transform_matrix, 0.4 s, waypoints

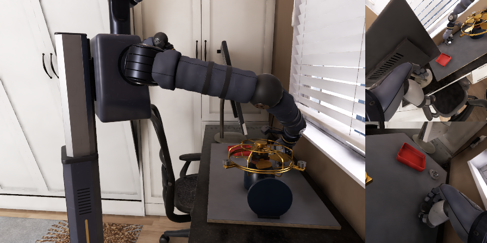R 665 -182 26, 0 0 -100, 49 87 0, 22, tips 16 22 124, 15 74 125, 7 43 73, -10 40 65, -21 39 58. L 421 239 360, -1 1 -100, -87 50 1, 56, tips 15 -11 124, 23 -83 125, 7 -82 125, -10 -40 66, -21 -39 60. Base. Camera -117 -932 454, 41 89 -23, 91 -42 -2
right matrix: -0.871 0.492 -0.003 0.665 0.492 0.871 0.005 -0.182 0.005 0.003 -1.000 0.026; gripper: 0.022; thumb: 0.016 0.022 0.124; index: 0.015 0.074 0.125; middle: 0.007 0.043 0.073; ring: -0.010 0.040 0.065; little: -0.021 0.039 0.058
left matrix: -0.498 -0.867 -0.007 0.421 -0.867 0.498 0.010 0.239 -0.005 0.011 -1.000 0.360; gripper: 0.056; thumb: 0.015 -0.011 0.124; index: 0.023 -0.083 0.125; middle: 0.007 -0.082 0.125; ring: -0.010 -0.040 0.066; little: -0.021 -0.039 0.060
base: 0.000 0.000 0.000

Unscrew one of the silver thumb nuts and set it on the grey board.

right matrix: -0.870 0.493 -0.001 0.665 0.493 0.870 0.004 -0.183 0.003 0.003 -1.000 0.041; gripper: 0.013; thumb: 0.015 0.022 0.125; index: 0.015 0.071 0.125; middle: 0.006 0.043 0.074; ring: -0.010 0.041 0.066; little: -0.021 0.039 0.059
left matrix: -0.498 -0.867 -0.007 0.421 -0.867 0.498 0.010 0.240 -0.005 0.011 -1.000 0.360; thumb: 0.015 -0.012 0.124; middle: 0.007 -0.083 0.125; ring: -0.010 -0.040 0.067
